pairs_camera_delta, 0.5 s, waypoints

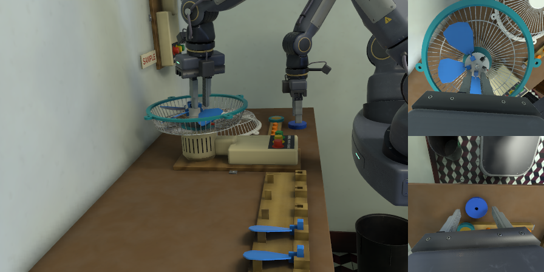R 294 -65 1302, 7 95 32, -11 32 -94, 73. L -9 -85 1025, 0 90 43, 90 -18 39, 20. Base. Camera 407, -8 -95 -31

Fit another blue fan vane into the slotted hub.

R: position x=+0 y=+0 z=+0 | L: position x=+5 y=-26 z=-28 rotation rx=-0.4 ry=+6.4 rz=+2.7 grip=+3 | base forward=+0 left=+0 turn_left=+0.0
